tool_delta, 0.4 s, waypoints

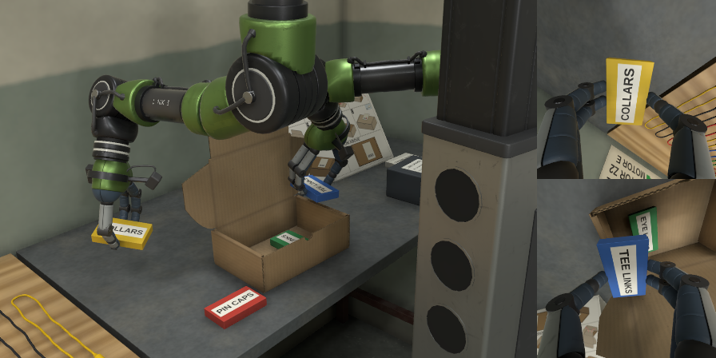R 71 443 1057, -21 96 17, -85 -10 -52, 50, tips 0 -34 145, 12 34 147, -12 34 146. L -290 452 909, -6 97 24, -19 23 -95, 50, tips 0 34 146, 12 -33 147, -12 -33 147. Base. Camera 575, -2 38 93, 100 5 0

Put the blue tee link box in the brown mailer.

R529591563503505484486t500508499i500493499m500493499 L511509485485519551486t500492498i500507499m500507499
